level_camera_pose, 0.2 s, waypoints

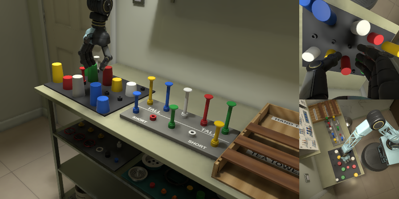R -233 392 1144, -11 99 4, -92 -11 38, 43, tips 0 -34 176, 30 32 178, 0 32 178, -30 32 178. Camera 540, 3 44 90, 100 -6 0
R442598536489599504408489538043t500500500i500500500m500500500r500500500

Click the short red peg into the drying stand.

R431599545489599504407488534043m500499500
